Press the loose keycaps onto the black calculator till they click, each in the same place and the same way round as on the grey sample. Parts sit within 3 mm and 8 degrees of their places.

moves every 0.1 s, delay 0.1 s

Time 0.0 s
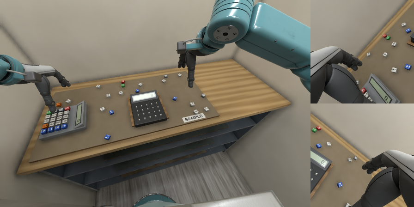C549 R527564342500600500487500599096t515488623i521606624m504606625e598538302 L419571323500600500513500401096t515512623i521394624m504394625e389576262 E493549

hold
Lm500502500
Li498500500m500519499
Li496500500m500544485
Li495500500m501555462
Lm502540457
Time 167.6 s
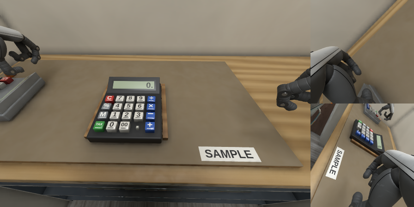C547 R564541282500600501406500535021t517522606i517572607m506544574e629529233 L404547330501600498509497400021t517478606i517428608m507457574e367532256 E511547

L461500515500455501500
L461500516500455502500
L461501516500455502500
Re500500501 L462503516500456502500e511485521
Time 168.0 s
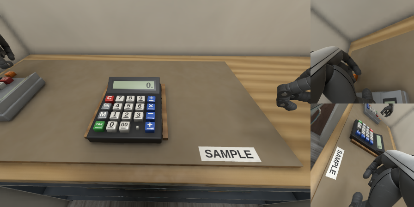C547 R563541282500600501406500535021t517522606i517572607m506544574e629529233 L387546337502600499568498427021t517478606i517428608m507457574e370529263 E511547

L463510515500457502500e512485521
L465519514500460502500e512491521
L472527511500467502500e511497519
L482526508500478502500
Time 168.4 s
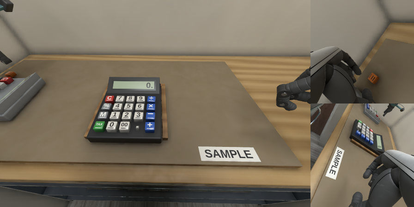C547 R564541283500600501406500535021t517522606i517572607m506544574e629529233 L371552343501600500598499479021t517478606i517428608m507457574e375525271 E511547

L491517505500488501500
L497507502500495501500
hold
L500500500
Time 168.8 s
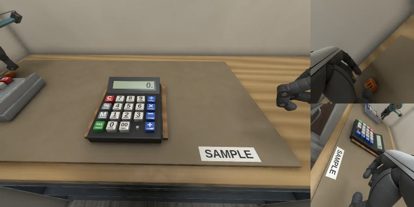C547 R564541283500600501406500535021t517522606i517572607m506544574e629529233 L367558344500600500600500496021t517478606i517428608m507457574e376525273 E511547

hold
L500502500t500498500i500503500
L500508500500501500500t500496500i500505500
L500514501
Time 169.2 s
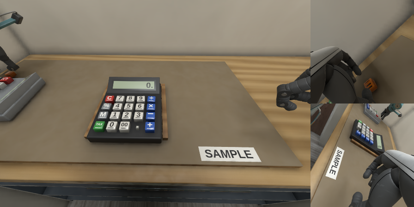C547 R564541283500600500406500535021t517522606i517572607m506544574e629529233 L367560344500600500600500495018t517476606i517431608m507457574e375526273 E511547

L500512501500501499500t500497500i500505500
L500506500t500498500i500505500
L500502500t500498500i500505500
L500501500t501497500i501505500
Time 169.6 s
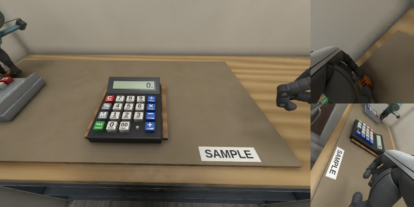C547 R564541283500600500406500535021t517522606i517572607m506544574e629529233 L367563344500600500600500494011t517473606i518436608m507457574e375527273 E511547

Lt501497500i501505500
Lt500497500i500505500
Lt500500499i500501499
Lt500498499i501502498m500500499
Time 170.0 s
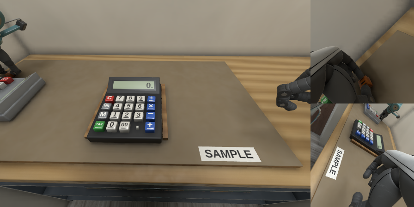C547 R564541283500600500406500535021t517522606i517572607m506544574e629529233 L367563344500600500600500494008t517471607i518440608m507457574e375527273 E511547

L500500500t500497498i501503497m500500497
L501498500500501501500
L505491498500506501500t500496498i500505498m500500497
L511482494500513500500t500497499m500500497
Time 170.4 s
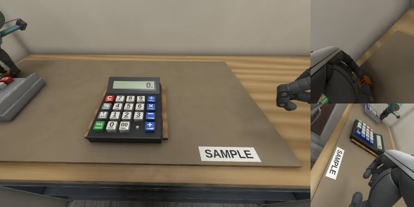C547 R564541283500600500406500535021t517522606i517572607m506544574e629529233 L368562344500600500600500490007t518470606i518439608m507456570e375527272 E511547

L521471489500524499500m500500497
L531466485499534500500
L538471482499542500500i501506498m500500497
L541481480500546500500
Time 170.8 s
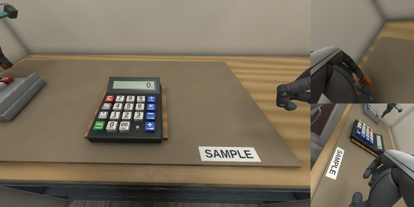C547 R564541283500600500406500535021t517522606i517572607m506544574e629529233 L380549338500600500585500447007t518470607i518439608m507456567e371528264 E511547

L542491479500548499500m500500497
L543497480499548499500
L544500480499548499500m500499498
L544501480499548499500
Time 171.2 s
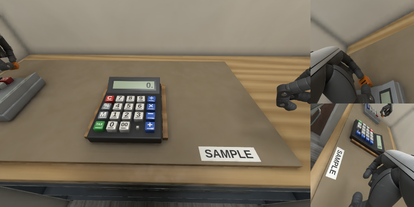C547 R564541283500600500406500535021t517522606i517572607m506544574e629529233 L398547330499600500531501405007t518470607i518439608m507456564e367533255 E511547

L544501480499548499500
L544500480499549499500
L544500480499549499500
L545500480499548498500
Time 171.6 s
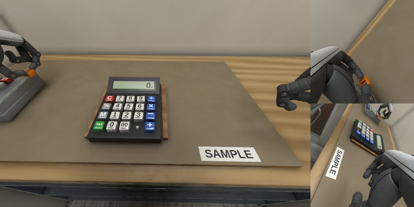C547 R564541283500600500406500535021t517522606i517572607m506544574e629529233 L417547321498600500462500408007t518470607i518439608m507455563e366534252 E511547

L546500480499548498500
L545501480499548499500
L545500480499549499500
Re501500500 L546500479499549499500e512482527
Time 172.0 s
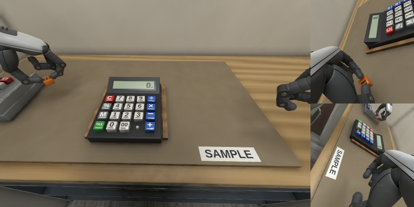C547 R564541283500600500406500535021t517522606i517572607m506544574e629529233 L436547312499600501411499454007t518470607i518439608m507455563e368531259 E511547

L546500479499548499500
L545500479499548499500
L545501479498548499500
L545500478499548499500e535481544
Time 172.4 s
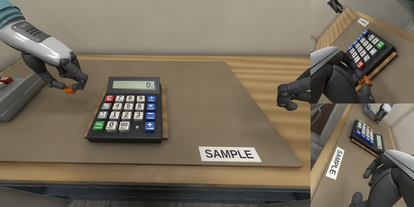C547 R563541282500600500406500535021t517522606i517572607m506544574e629529233 L455547303499600500403499523007t518470607i518439609m507455563e377522274 E511547

L545500478499547500500e542480544
L545500478500547500500e551482545
L544501478500548500500e557486542
L543500478499547499500e563490538
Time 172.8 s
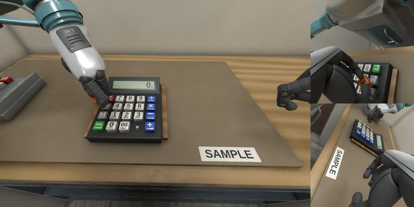C547 R563541283500600501406500535021t517522606i517572607m506544574e629529233 L474547294499600501441499581007t518470607i518439609m507455563e398514293 E511547

L541501479499544500500e564493531
L537502482500539500500e562495523
L527504486500529499500e546499514
L516506491500518499500
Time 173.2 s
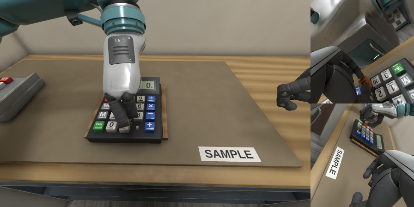C547 R563541283500600500406500535021t517522606i517572607m506544574e629529233 L489548286500600500494500600007t518470607i518439609m507455563e423512304 E511547

L507504496500509500500
hold
hold
hold
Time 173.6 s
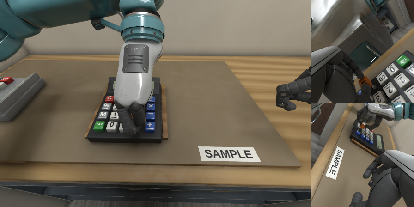C547 R564541283500600500406500535021t517522606i517572607m506544574e629529232 L491549285500600500502500600007t518470607i518439609m507455563e427513305 E511547

hold
L500507500500501500500
L499514499500502500500
L499514499
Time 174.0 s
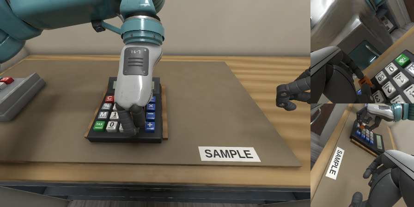C547 R564541283500600500406500535021t517522606i517572607m506544574e629529232 L491552285500600500503500600007t518470607i518439609m507455563e427515305 E511547

L500509500
L500506500
L500506500
hold
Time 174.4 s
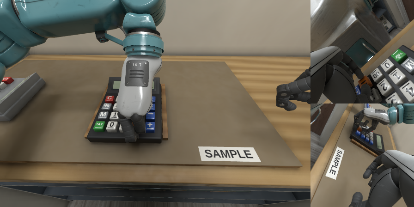C547 R564541283500600500406500535021t517522606i517572607m506544574e629529232 L491555285500600500504500600007t518470607i518439609m507455563e426517306 E511547

hold
hold
L500501500t499499499i500503499
L500502500t500500499i500501500
Lt500501500i500499500
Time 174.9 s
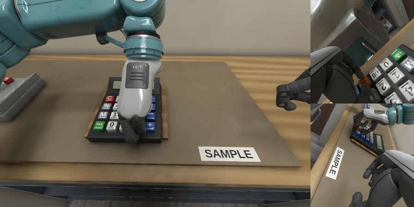C547 R564541283500600500406500535021t517522606i517572607m506544574e629529232 L491555285500600500504500600007t518469607i518439609m507455563e426517306 E511547

Lt500502501i500498500
Lt500503501i500497500
L500500501t500504502i500497500
L500496502501500500500t500506502i500497500
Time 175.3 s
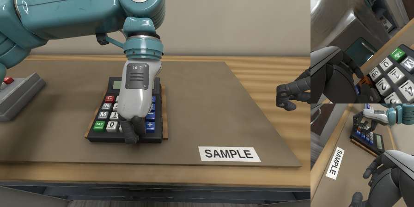C547 R564541283500600501406500535021t517522606i517572607m506544574e629529233 L491555285500600500504500600010t518470606i518436609m507455563e426517306 E511547

L500493504502501500500t500506501e501492498
L501494509505501500500t500502499i500498499m500501503e502489497
L501499513507500500500t500498499m500501506
L501508509506500499500t499497499m500501507
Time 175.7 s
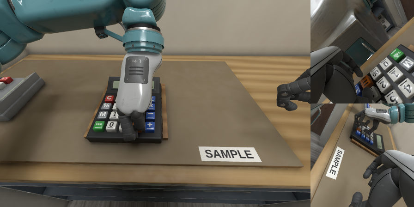C547 R563541282500600500406500535021t517522606i517572607m506544574e629529232 L491553288500600505504495600016t518476607i518433608m507456565e427513305 E511547

L500515503m499500506
L500511500m499500505
L500509502i499499502m500500503
Li499498504
